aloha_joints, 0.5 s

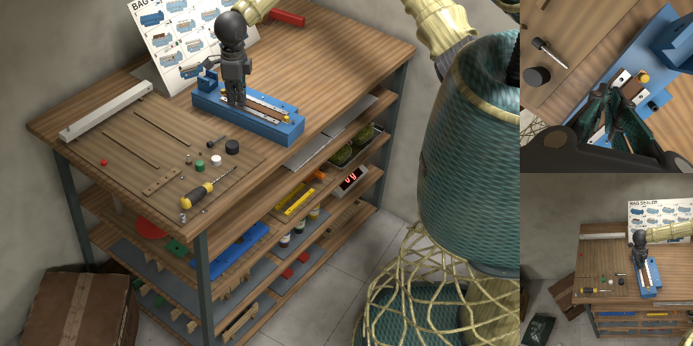R joints 135 60 34 114 -74 -70 -129, 643 -391 82, -5 1 -100, -19 -98 0, 8. Torso joints 578. Base. Camera 601 1130 1276, -1 -71 -70, -100 1 0
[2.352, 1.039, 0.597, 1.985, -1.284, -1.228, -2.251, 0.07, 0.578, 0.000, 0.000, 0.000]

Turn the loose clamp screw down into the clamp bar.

[2.411, 0.998, 0.504, 1.987, -1.235, -1.120, -1.232, 0.00, 0.578, 0.000, 0.000, 0.000]
